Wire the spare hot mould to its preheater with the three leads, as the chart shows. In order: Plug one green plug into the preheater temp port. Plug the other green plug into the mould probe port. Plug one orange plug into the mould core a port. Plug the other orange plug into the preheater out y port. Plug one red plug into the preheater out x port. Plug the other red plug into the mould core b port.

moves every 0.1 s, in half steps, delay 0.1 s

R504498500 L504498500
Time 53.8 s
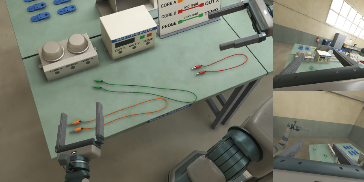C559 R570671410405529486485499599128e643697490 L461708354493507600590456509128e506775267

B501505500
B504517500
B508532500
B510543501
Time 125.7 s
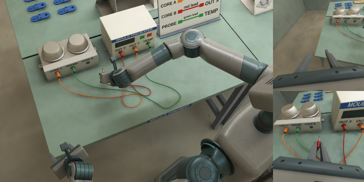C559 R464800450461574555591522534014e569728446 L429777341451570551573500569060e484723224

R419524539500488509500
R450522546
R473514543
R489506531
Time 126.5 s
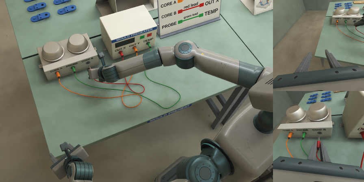C559 R449804458455572553588526540014e562734435 L429777341451570552573500569060e484723224

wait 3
R504496500
hold
hold
R501494506
R499494512502500499500
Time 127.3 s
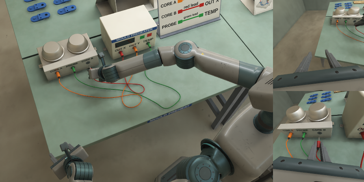C559 R449804458455572553588526540014e562733435 L429777341451570552573500569060e484723224

R498496517
R496496518
R493498522
R492496524
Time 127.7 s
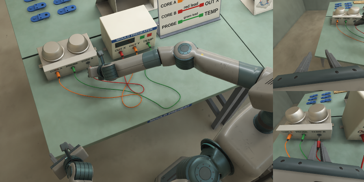C559 R448804461455572553588525540014e561734434 L429777341451570552573500569060e484723224

R491498527
R492498529
R490498528
R489498531
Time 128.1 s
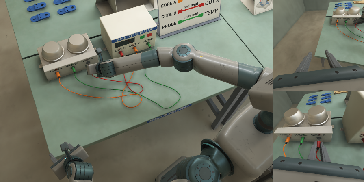C559 R446803465455572553588525540014e560734431 L429777341451570552573500569060e484723224

R487498531
R488498533
R490498532
R495498521
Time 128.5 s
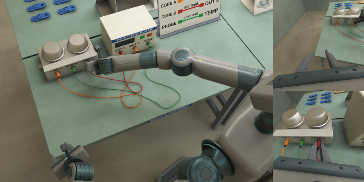C559 R444803469456573552588525540014e557735427 L429777340451570552573500569060e484723224

R503498505
R507498496
hold
hold
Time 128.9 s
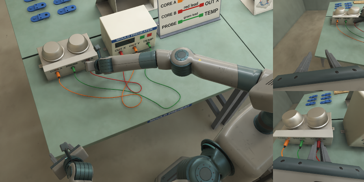C559 R444804469455572553588525540014e557735427 L429778341451570551573500569060e484722224

R507496496
hold
hold
hold
R507496496500500500520
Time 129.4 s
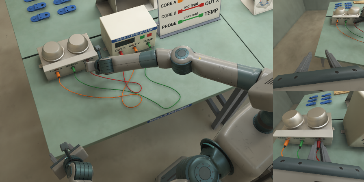C559 R444804469455572553588525540014e558735428 L429778341451570552573500569060e484723224

hold
hold
hold
R504494495500500500526
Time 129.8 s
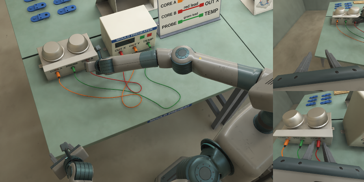C559 R445803469455572553588525540034e558735429 L429777341451570552573500569060e484723224

R512476480
R520450460
R532420443
R539400431e518428547
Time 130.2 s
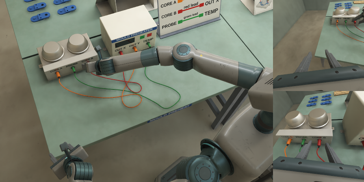C559 R446799465455572553588525540060e560733432 L429778341451570552573500569060e484723224

R541388427
R538388429
R532402441
R526422455
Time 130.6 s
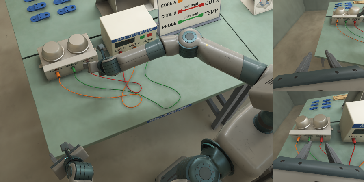C559 R451783454455571553588526541060e563721440 L429777341451570552573500569060e484722224

R518450473
hold
hold
hold
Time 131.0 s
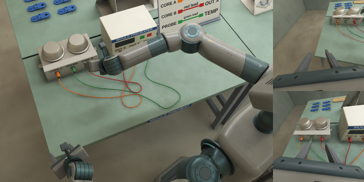C559 R453775449455572553588525540060e564714441 L429777341451570552573500569060e484722224

hold
hold
hold
hold
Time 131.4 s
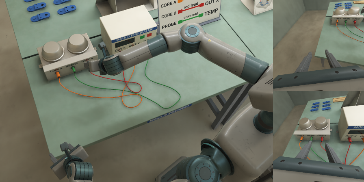C559 R453775449455572553588525540060e564714441 L429777341451570552573500569060e484722224

hold
R504498498
hold
hold
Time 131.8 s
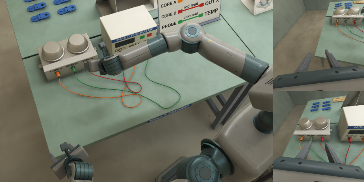C559 R453775449455572553588525540060e564714441 L429777341451570552573500569060e484722224

done
